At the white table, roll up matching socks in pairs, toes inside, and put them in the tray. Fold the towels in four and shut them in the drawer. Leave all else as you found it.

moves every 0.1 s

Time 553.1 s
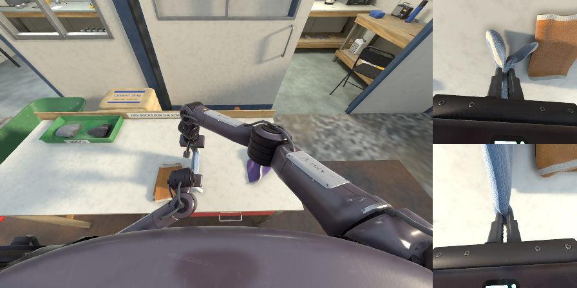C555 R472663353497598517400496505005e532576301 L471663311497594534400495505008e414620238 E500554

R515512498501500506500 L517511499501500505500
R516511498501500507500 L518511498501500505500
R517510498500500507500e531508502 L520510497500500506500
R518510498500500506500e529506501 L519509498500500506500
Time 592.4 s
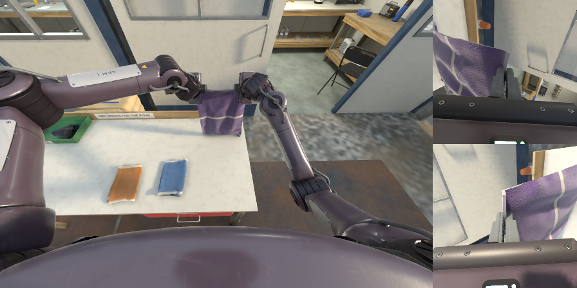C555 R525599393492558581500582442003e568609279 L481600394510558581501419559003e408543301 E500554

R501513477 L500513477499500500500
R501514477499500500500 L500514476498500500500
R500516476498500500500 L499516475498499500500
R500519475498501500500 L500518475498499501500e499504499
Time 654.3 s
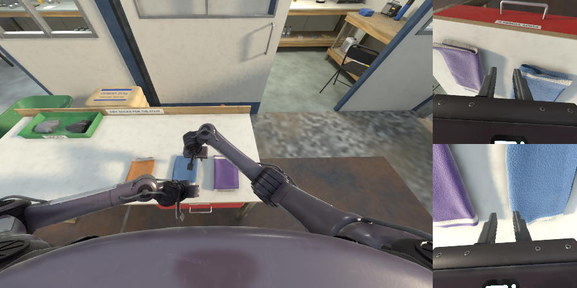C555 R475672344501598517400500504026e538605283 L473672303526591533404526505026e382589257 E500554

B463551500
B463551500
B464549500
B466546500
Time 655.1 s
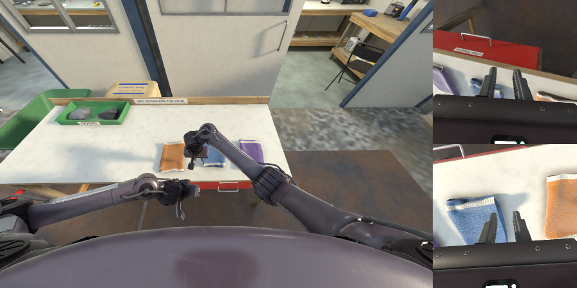C555 R476672345501598517400500504026e541605285 L474672304527591533404526505026e384590259 E500554

B496507500
hold
hold
hold
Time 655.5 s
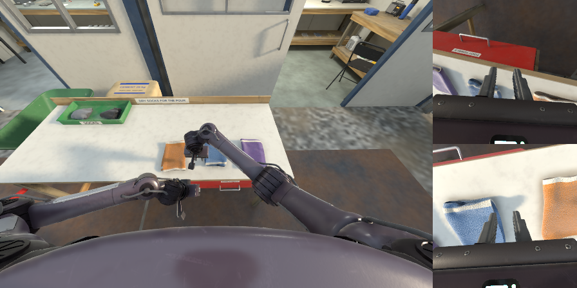C555 R476672345501599517400500505026e539604284 L474672304526591533404526505026e383590258 E500554

R498498496
L498499496
hold
hold
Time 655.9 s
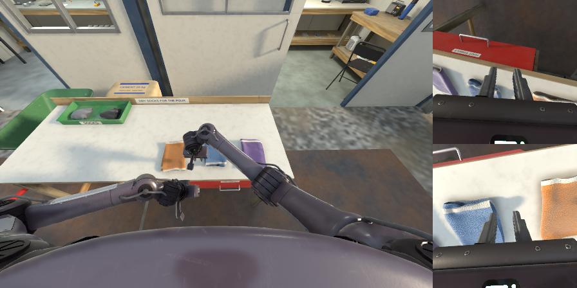C555 R475671344501598517400500504026e539605284 L473672304527591533404526505026e383590258 E500554

hold
hold
R504498497501498500504 L499498500500500501524
R506497494501496499500 L496495502
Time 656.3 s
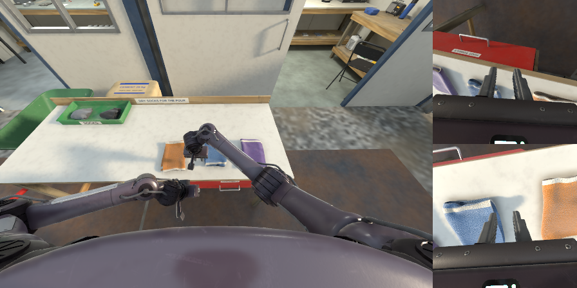C555 R476671344501598518400500503026e540605283 L473672304526591532404526505026e382590257 E500554

R510497491501493498500 L492491505499500503500
R515496490502490498500 L489488508499500504500
R520495488503488497500 L487485511499500505500
R522494486504486496500 L485484512498501506500
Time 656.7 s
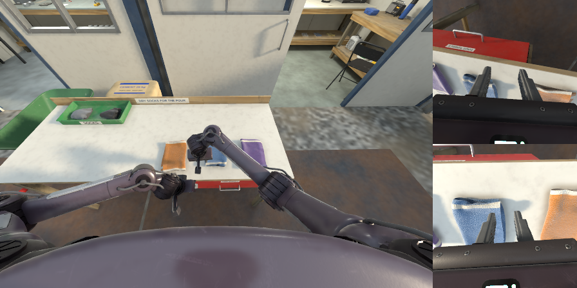C555 R482670340502598521401504489030e546609281 L468667308521593531402521505050e382588260 E500554

R523493485504485496500e517513485 L484482513498501506500
R523493485503485496500e515515481 L483482513499500506500
R523494484503484496500e515514480 L482482513499500506500
R523494485503484496500e516512481 L483482513498500506500
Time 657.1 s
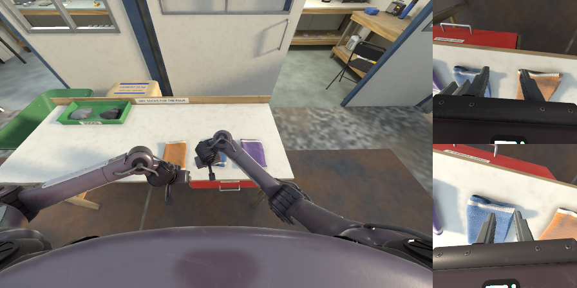C555 R491667334502596527406511466030e553615272 L460660314513595529401512505050e382585264 E500554

R523494485504485496500e516510481 L483482514498500506500
R523494486504485496500e517509481 L484482514498500506500e503489516
R522495486504485495500e520506484 L485483514499500506500e503485519
R520497486504486495500e525501489 L487483515499500506500e504484519
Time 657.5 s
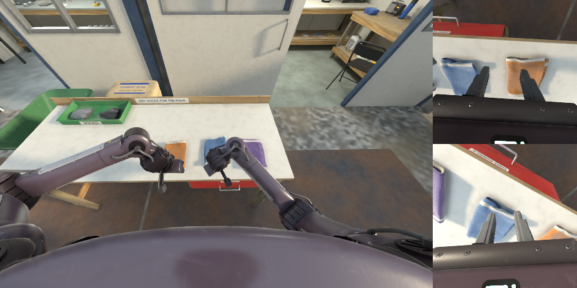C555 R501665328501594533418519446030e561620264 L453652321505596527400504505050e383579271 E500554

R518500487505487494500e533496497 L491486515498500506500e507486520
R515503488506487493500e539489506 L494488517498500505500e509487522
R513505490507487492500e541482516 L497489519499500505500e511487522
R512507490507488492500 L499490519499500505500e512485523
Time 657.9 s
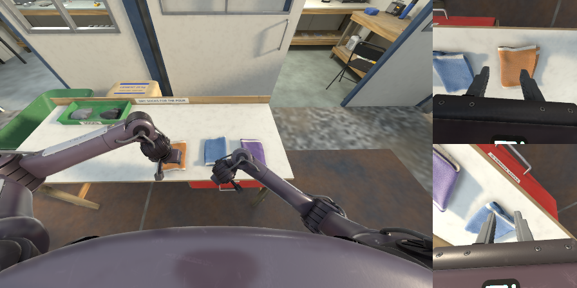C555 R507666323503591542433533433030e577615265 L449647329497597525400496505050e386573279 E500554

R511509489507488493500 L500491519499500505500e512481523
R511509489507488493500 L499491519499500505500e514479522
R512508489508488492500 L499491519499500504500e515480520
R510509488508488492500 L499491519499500504500e516481519
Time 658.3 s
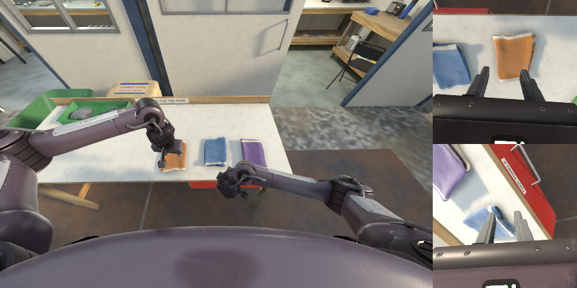C555 R512670319505585553451548428030e590601277 L449643337491597523401489505050e391565288 E500554

R510509488507488492500 L499490519499500505500e516483518
R510509488507487492500 L499490519499500505500e517483517
R510509488507487492500 L500491519499499504500e518482516
R511509489507488491500 L500490520499499504500e519484515
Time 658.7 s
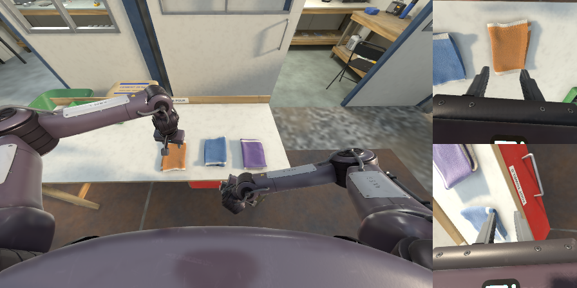C555 R516674314504577563471562427030e588586291 L448639346484596521402483505050e398556295 E500554

R511509488507488491500 L499490519499500504500e520484513
R510508488507489492500 L499491518499500504500e519484513
R509507490506490493500 L499491516499500504500e519486511
R508506492505491494500 L500493513500500504500e519486510
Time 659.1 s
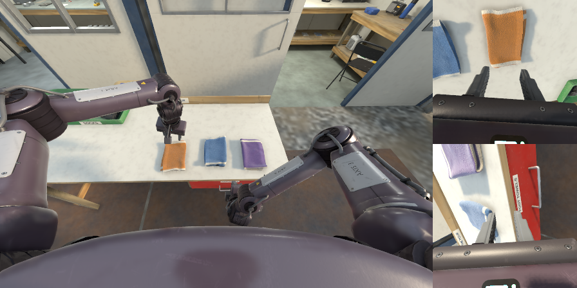C555 R520677310502570572492571431030e576578300 L447635355478596519403477505050e406550300 E500554

R506505494504494496500 L500495509500500503500e515488507
R504502496502497497500 L500496505e509493504
R502501497501499498500 L500497501e506497503
R501500498
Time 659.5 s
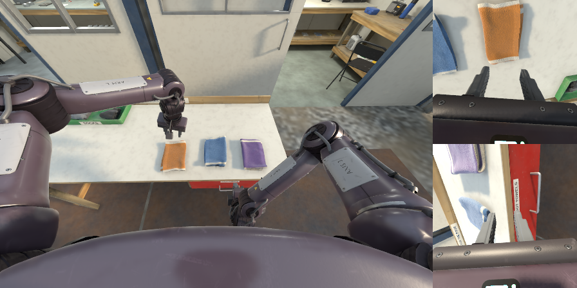C555 R522679309500567574500574433030e570577302 L447634358475595519404474505050e410546302 E500554

hold
R500499499 L500500499
hold
hold
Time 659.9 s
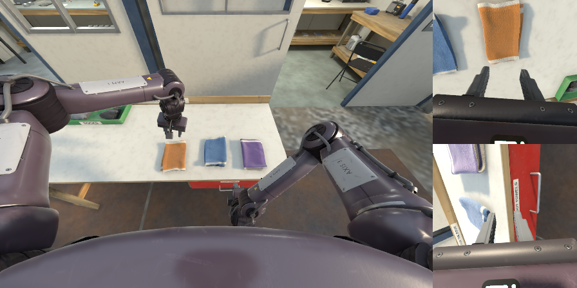C555 R522679309500567574500574433030e571577302 L447634358475595519404474505050e410546302 E500554

R499500499
hold
hold
hold
R500501499 L500501498
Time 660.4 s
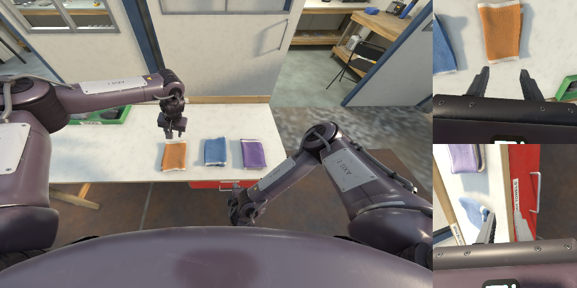C555 R522679309501567574500574433030e570577302 L447634358475595519404474505050e410546302 E500554

R500506499e499504501 L500505498e503507501
R500512498e500511501 L500512499e503514501
R500518499e499516501 L501518499e503519502
R500522500e496517501 L501521499e503520502
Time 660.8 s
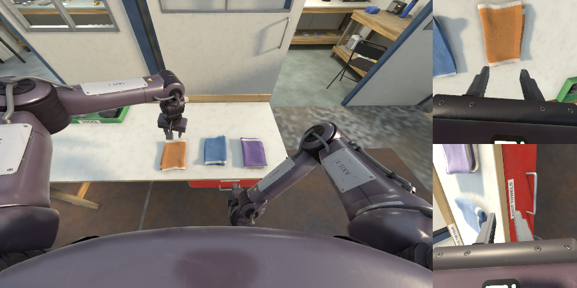C555 R521680308500567574500574433030e570578302 L447635358475595519404474505050e410546302 E500554

R501519499e496515501 L500518499e503518501
R501514499e499513501 L500514499e503515501
R500513499e501513501 L500513499e503515501
R500513499e501514501 L501513498e503515501
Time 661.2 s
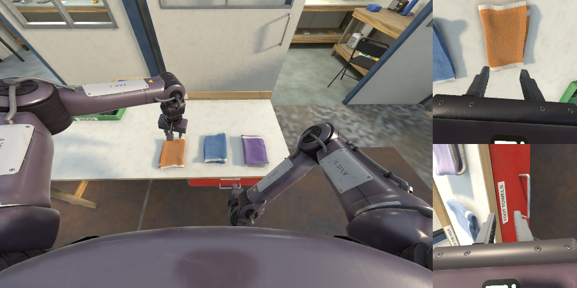C555 R521681308500567574500574433030e569578302 L447637358475595519404474505050e410547302 E500554

R500514499e501514501 L501514499e502516501
R500514499e501514502 L500513499e503517501
R501517499e499515501 L500516499e502518501
R500515499e499514501 L500515499e502516501
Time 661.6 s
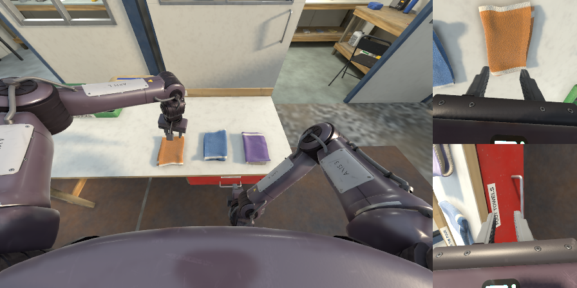C555 R521681308500567574500574433030e569578302 L447636358475595519404474505050e410547302 E500554

R500513499e500513501 L500513499e502515501
R500512499e501513501 L500511498e502514501
R501514499e500514501 L500514498e503516501
R501515499e500514501 L501515499e503517501
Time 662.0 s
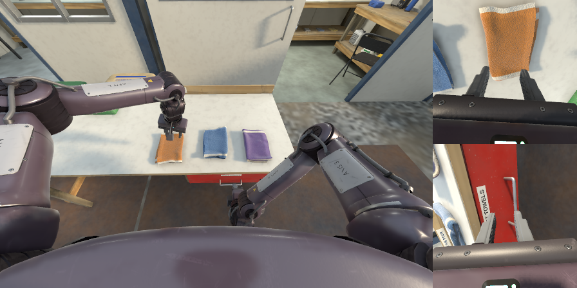C555 R521681308500567574499574433030e569578302 L447636358475595519404474505050e410547302 E500554

R500514500e501514501 L501514499e503516501
R500514500e501514501 L500514499e502516501
R500515499e500515501 L500515499e502517501
R501515498e500515501 L500514499e502517501
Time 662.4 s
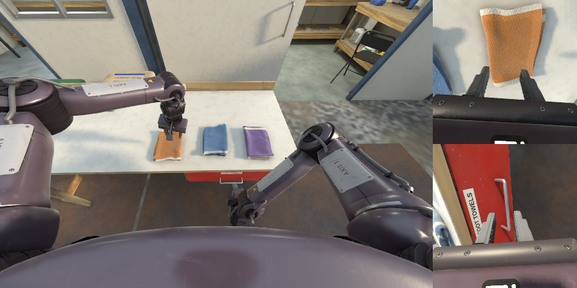C555 R521681309500567574500574433030e569578302 L447636358475595519404474505050e410547302 E500554

R500511499e503513501 L501510499e502514501
Re505508501 L501504499e502509501
hold
R500500499 L500499498
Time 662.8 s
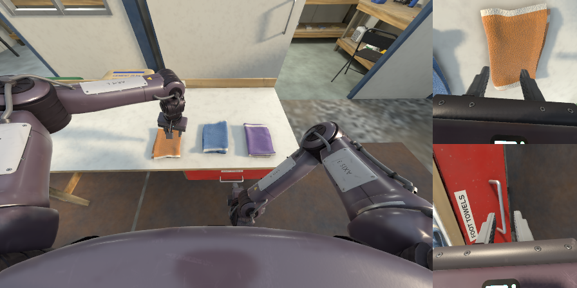C555 R521679309500567574500574433030e571577302 L447634358475595519404474505050e410546302 E500554

hold
hold
R500502502498499500493
R500504505496499500500
